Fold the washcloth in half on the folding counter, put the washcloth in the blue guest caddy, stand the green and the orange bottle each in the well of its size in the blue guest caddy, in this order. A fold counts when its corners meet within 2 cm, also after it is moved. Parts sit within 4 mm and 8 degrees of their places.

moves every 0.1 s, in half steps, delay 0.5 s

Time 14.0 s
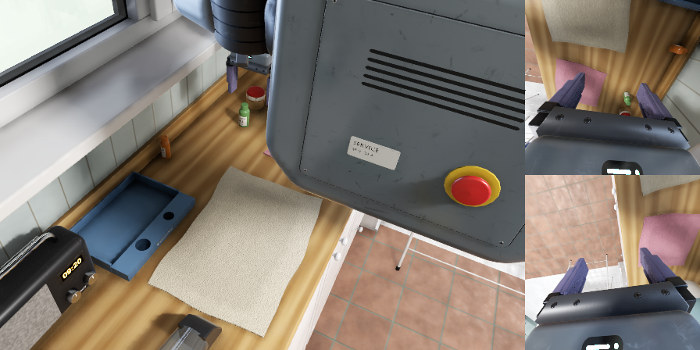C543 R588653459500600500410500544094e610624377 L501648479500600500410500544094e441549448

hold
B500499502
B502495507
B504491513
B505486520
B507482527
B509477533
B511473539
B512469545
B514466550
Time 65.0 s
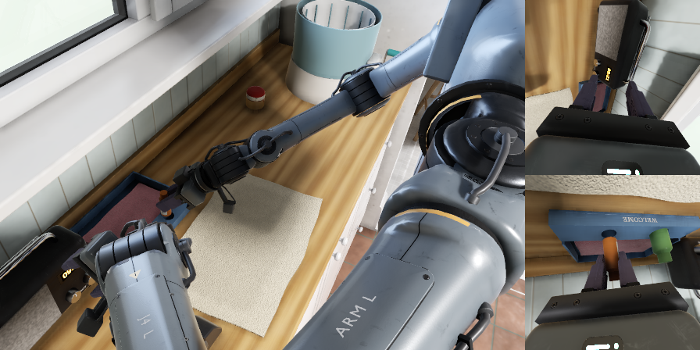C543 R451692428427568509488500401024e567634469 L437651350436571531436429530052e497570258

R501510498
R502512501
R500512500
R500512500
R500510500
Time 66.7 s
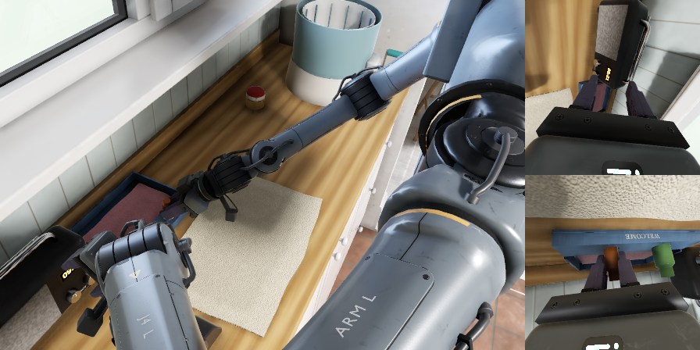C543 R453698428427568509488500401030e567635467 L437651350436571531436429530052e497570259

R522478497
R539464495 L500500500
R554450496e534496541
R561444489e537492544
R562444485e535492537
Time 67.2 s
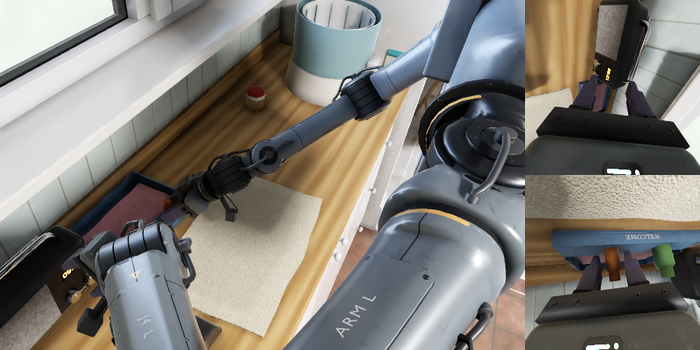C543 R453698428427568509488500401041e568635468 L437651350436571531436429530052e497570258

R563446478e528492529
R562448475e520490526
R552458475e511488521
R536470483e502490517
R520482490e499494512
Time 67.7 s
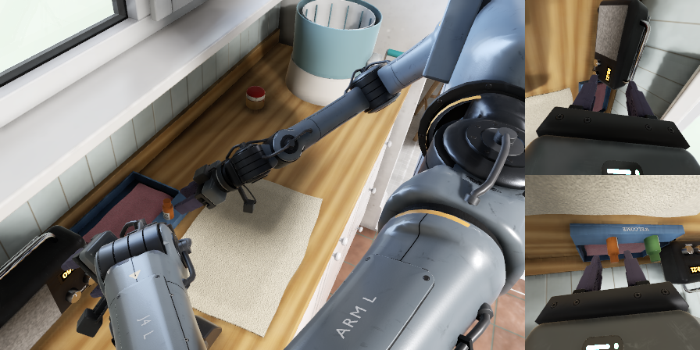C543 R466686426427568509488500401041e577634477 L437651350436571531436429530052e497570258

R509490495e499496504
Re499498502
hold
hold
hold
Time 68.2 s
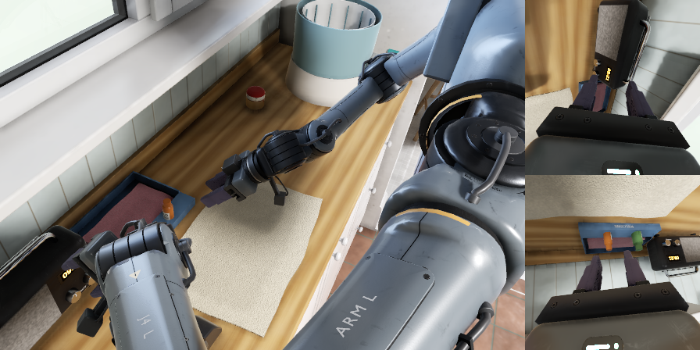C543 R480674420427568509488500401041e580632483 L437651350436571531436429530052e497571258

hold
hold
hold
hold
hold
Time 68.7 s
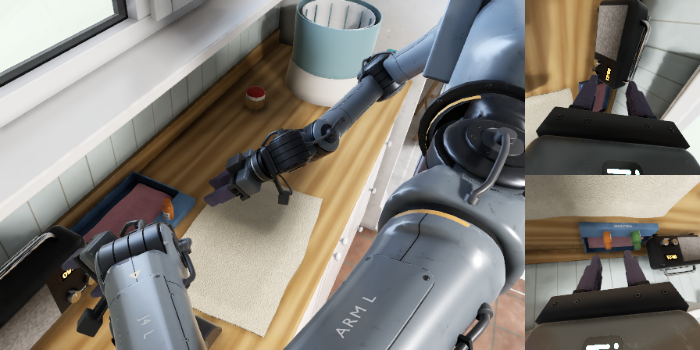C543 R481673420427568509488500401041e579632483 L437651350436571531436429530052e497571258

hold
hold
hold
hold
hold
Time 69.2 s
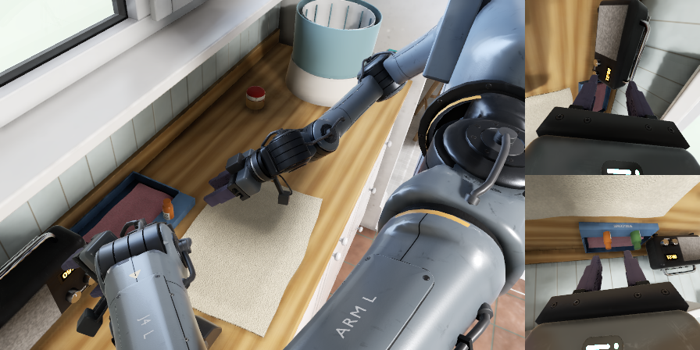C543 R481673420427568509488500401041e579632483 L437651350436571531436429530052e497571258

done
